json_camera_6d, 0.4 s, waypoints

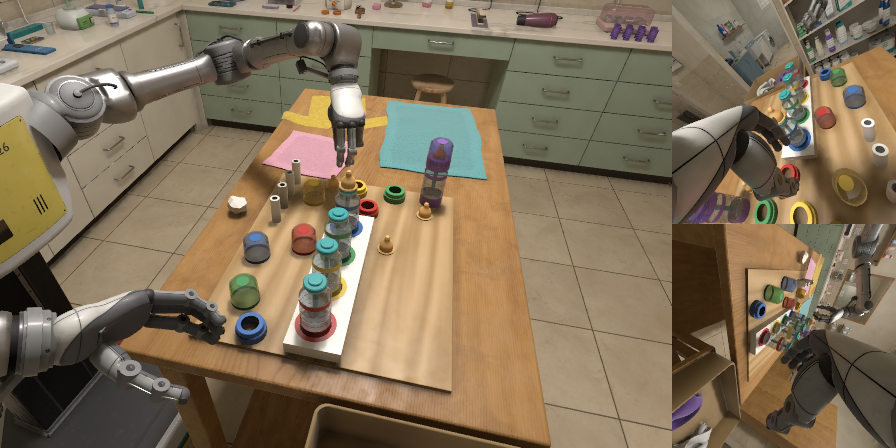R -168 163 495, 87 47 13, 14 -50 85, 78, tips 11 4 134, 25 98 136, 6 98 135, -11 99 131. L 10 -159 938, -4 78 62, -24 -61 75, 49, tips 13 -18 134, 26 -83 135, 7 -83 135, -11 -43 71. Base. Camera 1499, 2 -77 -64
{"right": {"position": [-0.168, 0.163, 0.495], "rotation": [-0.465, 0.726, 0.506, 0.140, -0.504, 0.852], "gripper": 0.078, "thumb": [0.011, 0.004, 0.134], "index": [0.025, 0.098, 0.136], "middle": [0.006, 0.098, 0.135], "ring": [-0.011, 0.099, 0.131]}, "left": {"position": [0.010, -0.159, 0.938], "rotation": [-0.970, 0.120, -0.211, -0.239, -0.614, 0.752], "gripper": 0.049, "thumb": [0.013, -0.018, 0.134], "index": [0.026, -0.083, 0.135], "middle": [0.007, -0.083, 0.135], "ring": [-0.011, -0.043, 0.071]}, "base": [0.000, 0.000, 0.000]}

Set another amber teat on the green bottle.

{"right": {"position": [-0.169, 0.163, 0.495], "rotation": [-0.465, 0.726, 0.506, 0.141, -0.504, 0.852], "gripper": 0.078, "thumb": [0.011, 0.004, 0.134], "index": [0.025, 0.097, 0.136], "middle": [0.006, 0.098, 0.135], "ring": [-0.011, 0.099, 0.131]}, "left": {"position": [-0.005, -0.147, 1.053], "rotation": [-0.971, 0.135, -0.198, -0.239, -0.627, 0.742], "gripper": 0.050, "thumb": [0.013, -0.018, 0.134], "index": [0.026, -0.083, 0.135], "middle": [0.007, -0.084, 0.135], "ring": [-0.011, -0.043, 0.071]}, "base": [0.000, 0.000, 0.000]}
